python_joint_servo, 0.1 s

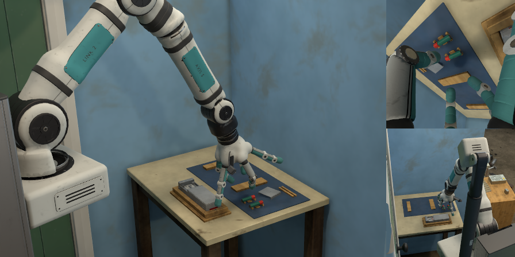R joints 8 40 110 3 9 -87, 635 -80 78, 35 -4 -94, 24 97 4, 61, tips 0 -38 147, 113 -36 129, 22 31 146, -23 31 146, -110 -36 132. Torso joints 740. Camera -486 -1097 828, 63 69 -36, 72 -69 -4
arm.servo_j([0.143, 0.705, 1.921, 0.052, 0.157, -1.517])
arm.gripper.move(0.061)
arm.move_thumb(0.000, -0.038, 0.147)
arm.move_index(0.113, -0.036, 0.129)
arm.move_middle(0.022, 0.031, 0.146)
arm.move_ring(-0.023, 0.031, 0.146)
arm.move_little(-0.110, -0.036, 0.132)
torso.move(0.740)

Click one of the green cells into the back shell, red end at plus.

arm.servo_j([0.137, 0.740, 1.857, -0.013, 0.245, -1.450])
arm.gripper.move(0.057)
arm.move_thumb(0.000, -0.035, 0.147)
arm.move_index(0.113, -0.036, 0.130)
arm.move_middle(0.021, 0.029, 0.146)
arm.move_ring(-0.021, 0.028, 0.147)
arm.move_little(-0.114, -0.037, 0.128)
